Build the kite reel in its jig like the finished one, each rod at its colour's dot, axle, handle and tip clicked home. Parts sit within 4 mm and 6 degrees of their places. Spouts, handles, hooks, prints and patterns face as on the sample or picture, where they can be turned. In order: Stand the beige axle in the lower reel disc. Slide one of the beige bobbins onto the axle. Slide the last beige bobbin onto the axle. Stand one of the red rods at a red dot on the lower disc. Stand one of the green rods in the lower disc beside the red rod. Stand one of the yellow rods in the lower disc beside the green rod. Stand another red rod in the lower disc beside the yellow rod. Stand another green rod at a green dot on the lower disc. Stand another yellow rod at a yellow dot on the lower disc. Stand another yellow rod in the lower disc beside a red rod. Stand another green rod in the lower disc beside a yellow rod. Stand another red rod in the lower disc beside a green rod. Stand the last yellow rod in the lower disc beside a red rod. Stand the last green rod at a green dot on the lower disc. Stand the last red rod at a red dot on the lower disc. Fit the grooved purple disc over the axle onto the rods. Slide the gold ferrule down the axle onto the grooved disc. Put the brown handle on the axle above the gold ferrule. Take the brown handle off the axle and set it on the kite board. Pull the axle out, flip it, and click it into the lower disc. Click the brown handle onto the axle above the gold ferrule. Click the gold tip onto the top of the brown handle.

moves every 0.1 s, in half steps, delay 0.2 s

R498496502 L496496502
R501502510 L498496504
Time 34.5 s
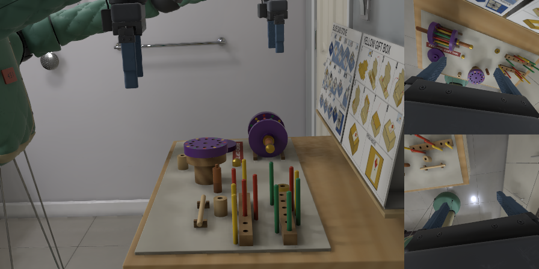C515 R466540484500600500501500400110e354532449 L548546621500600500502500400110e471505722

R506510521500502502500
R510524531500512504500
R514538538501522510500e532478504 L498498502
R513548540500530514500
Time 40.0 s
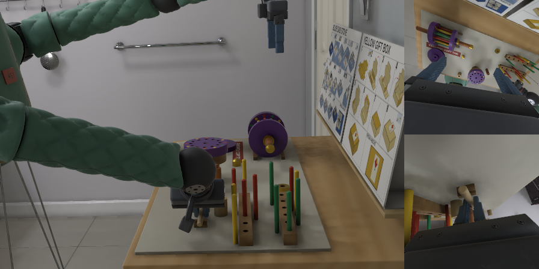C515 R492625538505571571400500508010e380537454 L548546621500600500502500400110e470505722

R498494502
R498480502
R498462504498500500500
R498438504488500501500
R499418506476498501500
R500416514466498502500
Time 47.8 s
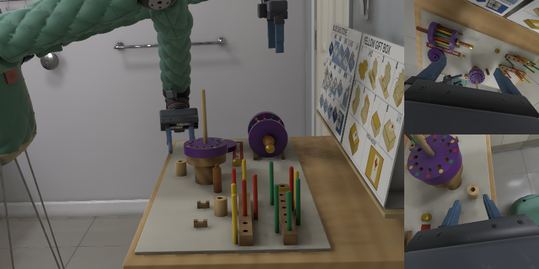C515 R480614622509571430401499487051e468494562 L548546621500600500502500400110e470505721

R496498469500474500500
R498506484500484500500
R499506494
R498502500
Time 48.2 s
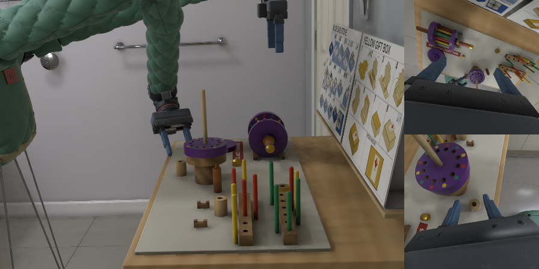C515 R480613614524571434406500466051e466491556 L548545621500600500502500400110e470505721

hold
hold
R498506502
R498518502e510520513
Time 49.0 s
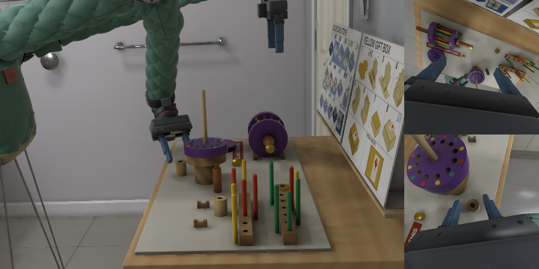C515 R480619614525571434406500465051e468495558 L548545621500600500502500400110e471505721

R498510502
hold
hold
R498496502500500500460
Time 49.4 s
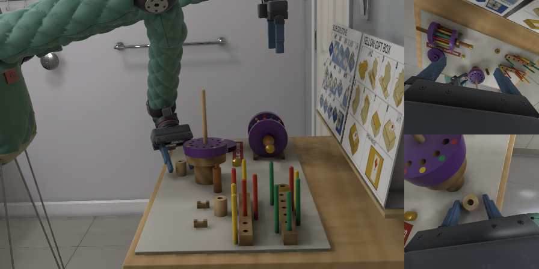C515 R480624614525571434406500465051e469498559 L548546621500600500502500400110e471505721

R498496502500500500460
R498498502500500500460
R498498500500500500460
hold
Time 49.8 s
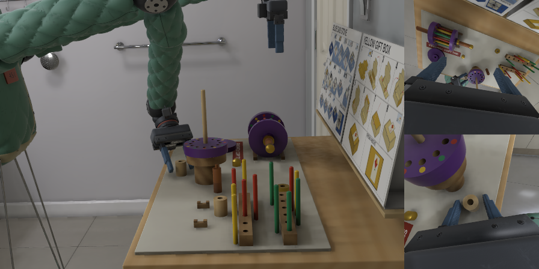C515 R480624614525571434406500465031e469498559 L548546621500600500502500400110e470505721

hold
R498490502
R498476502
R498452502
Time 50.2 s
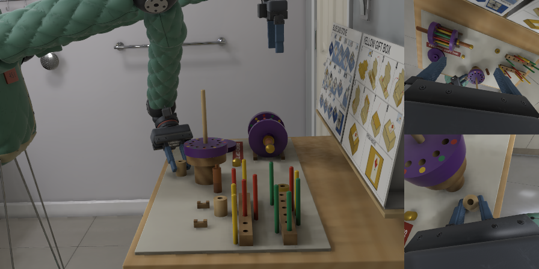C515 R480624614525571434406500465030e469498558 L548546621500600500502500400110e470505721

R498426500
R498404500e474444483
R500392502
R502392502498500500500
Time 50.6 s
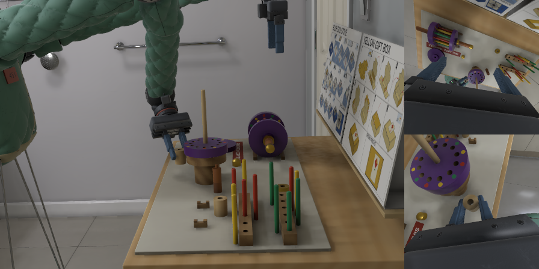C515 R480610614525571434406500465030e464488555 L548546621500600500502500400110e470504721

R506392501
R510394497e465446476
R513392495e461448473
R519396490e463456471
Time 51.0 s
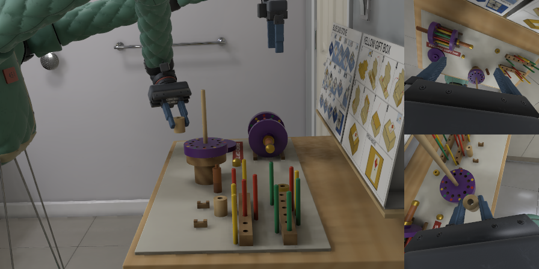C515 R481587614525571434407500464030e456473549 L548546621500600500502500400110e471505721

R526398485e464462467
R537402474e464468461
R545418461e469482458
R550438452e475494455
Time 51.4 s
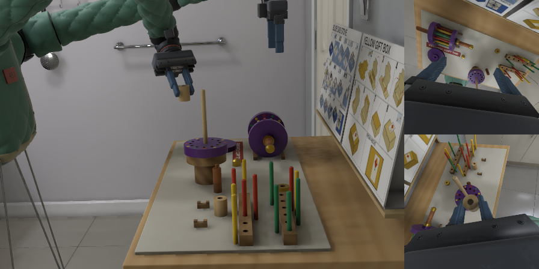C515 R487566610525571434407500465030e446463541 L548545621500600500502500400110e471505721

R544468449e488508462
R533494460
R517512478
R503514494
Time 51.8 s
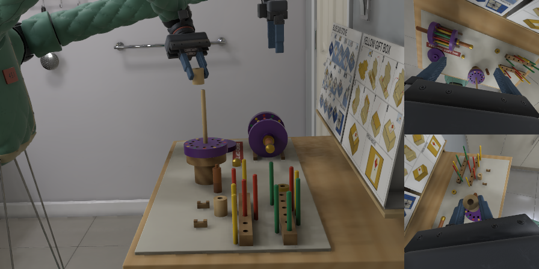C515 R497558599525571434406500465030e440461531 L548546621500600500502500400110e471505721

R498506502
hold
hold
R498496502
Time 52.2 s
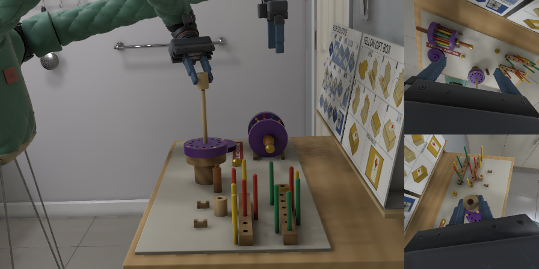C515 R498560598525571434406500465030e441463531 L548546621500600500502500400110e470505721

R498498502
R498502504
R498506504
R498508504
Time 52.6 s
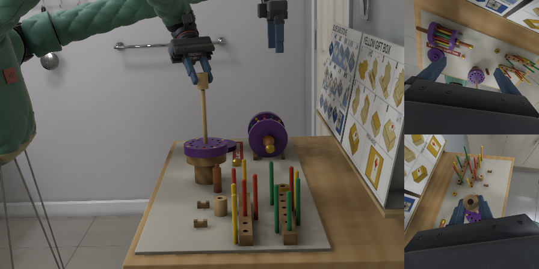C515 R498561598525571434406500465030e441463531 L548546621500600500502500400110e471505721

R498518504
R498532504
R498554502
R498572502e538544517
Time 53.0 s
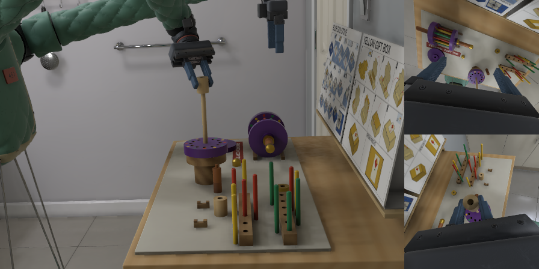C515 R498565599525571434406500465030e443465532 L548545621500600500502500400110e471505721

R498584502502500500500e542550519
R498586502e542554519
R498584502
R496576503
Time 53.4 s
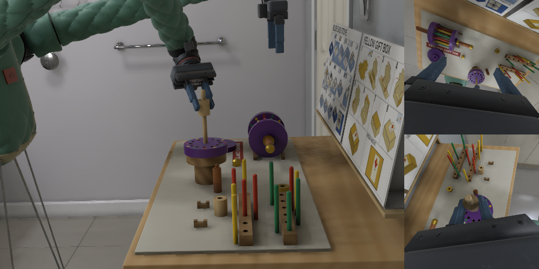C515 R498583598524571434406500465030e450474535 L548546621500600500502500400110e471505721

R496560503
R498536502
R498518502
R498504502
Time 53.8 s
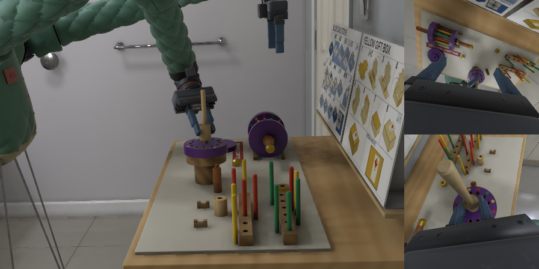C515 R498597598525571434406500465030e456482537 L548546621500600500502500400110e470505721

hold
hold
R498498502
hold
R498498502500500500515
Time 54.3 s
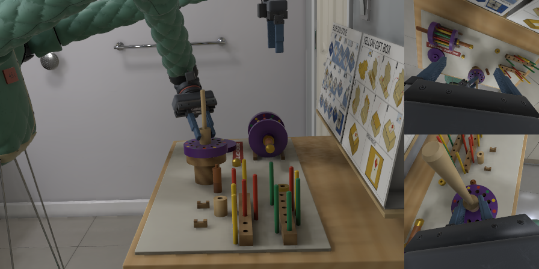C515 R498597598525571434406500465030e456482537 L548545621500600500502500400110e470505721

hold
hold
hold
R498494504
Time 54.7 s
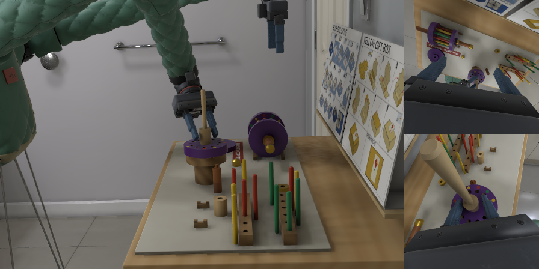C515 R498598598525571434406500465045e456482537 L548546621500600500502500400110e471505721

R495486511
R487474523
R475458537
R463448542502498500500
R453458524506496503500e490480499
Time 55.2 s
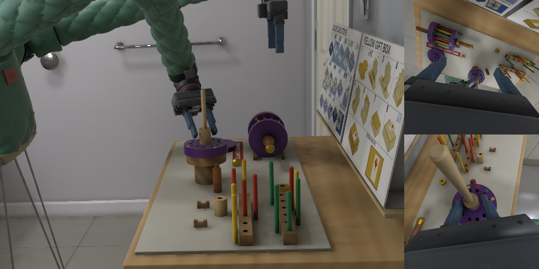C515 R496594601525571434406500465045e456480539 L548546621500600500502500400110e470505721

R446478495509492505500
R445502459517488508500
R452522430525484511506
R466532411529480514500
